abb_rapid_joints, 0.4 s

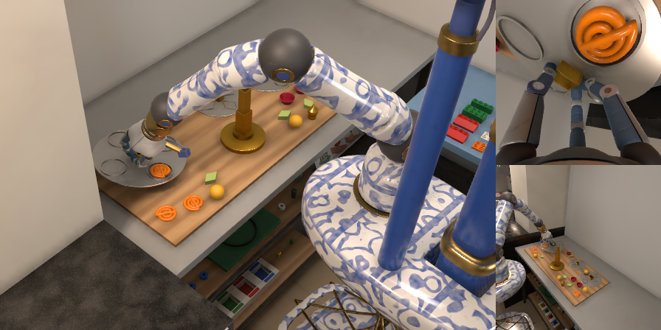R joints -57 45 -24 97 -3 15 -49, 569 323 74, 50 5 -86, -8 100 1, 27, tips 0 -47 157, 3 4 146, -11 3 148. Torso joints 530. Base. Camera -419 944 1188, 50 -51 -71, -69 -72 4
MoveAbsJ [-56.9,45.3,-24.4,97.0,-3.2,15.5,-48.8], vmax, fine, tool0;
g_MoveTo 26.7;
Set_thumb [0.0,-47.3,157.0];
Set_index [3.1,4.3,146.3];
Set_middle [-11.1,2.7,147.6];
Set_torso [530.2];
Set_base [0.0,0.0,0.0];

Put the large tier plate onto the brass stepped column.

MoveAbsJ [-67.2,40.7,-38.3,94.5,0.4,32.0,-38.1], vmax, fine, tool0;
g_MoveTo 15.7;
Set_thumb [0.0,-27.8,155.9];
Set_index [13.9,-1.4,145.2];
Set_middle [0.7,3.8,143.6];
Set_base [0.1,0.0,0.0];
